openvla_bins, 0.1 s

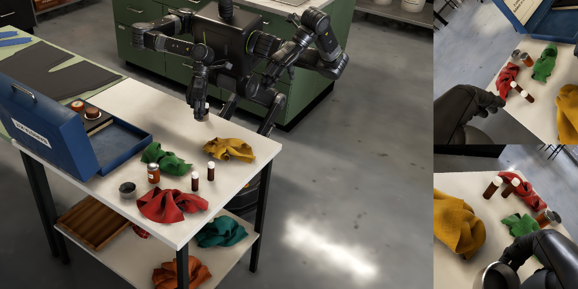R -61 -125 1684, -3 79 61, -18 60 -78, 51, tips 15 12 124, 24 78 125, 6 77 125, -10 42 56, -22 42 51. L 204 -214 1446, -3 79 61, 88 -27 40, 96, tips 15 12 123, 21 -106 124, 4 -106 125, -13 -107 122, -28 -104 102. Base. Camera 1044, 3 -79 -61

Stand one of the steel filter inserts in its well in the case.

113 127 129 128 133 132 96 128 128 128 128 128 128 128 128 128 128 128 128 128 128 128 128 128 128 128 128 128 255 128 128 128 128 128 128 128 128 128 128 128 128 128 128 128 128 128 128
